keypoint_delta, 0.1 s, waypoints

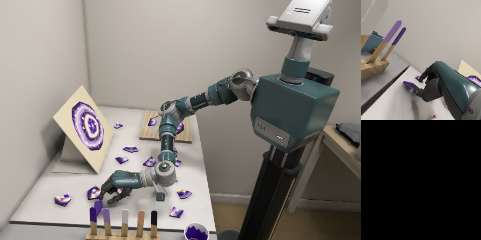R -187 660 616, -61 78 -13, -76 -63 -15, 9, tips 15 30 124, 15 63 125, 7 44 74, -9 40 66, -22 39 60. Base. Camera 1512, 5 47 88, 99 -10 0

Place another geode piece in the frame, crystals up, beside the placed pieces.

R492511498496497500503503501t500501500i500500500m500500499r500500500l500500500 B500500500
